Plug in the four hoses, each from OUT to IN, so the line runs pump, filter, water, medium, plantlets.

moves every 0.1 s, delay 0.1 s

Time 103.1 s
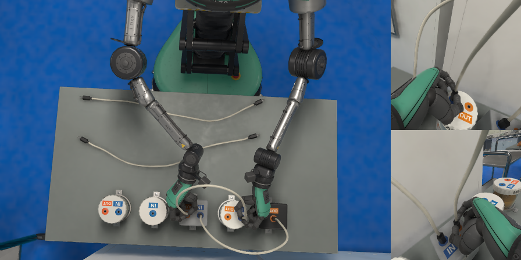C582 R497841229534568435414495450002t517534606i519558608m506545562r490543556l478542551e454792341 L540835227438562452444509583002t519465605i519442607m506455562r490457556l478458551e590814348

hold
hold
hold
hold
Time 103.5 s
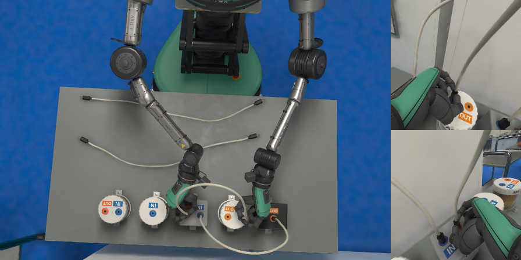C582 R497841229534568435414495450002t517534606i519558608m506545562r490543556l478542551e454792341 L540835227438562452444509583002t519465605i519442607m506455562r490457556l478458551e590814348

hold
hold
hold
hold
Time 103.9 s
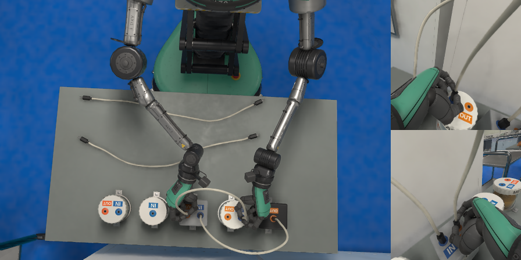C582 R497841229534568435414495450002t517534606i519558608m506545562r490543556l478542551e454792341 L540835227438562452444509583002t519465605i519442607m506455562r490457556l478458551e590814348

hold
hold
hold
hold
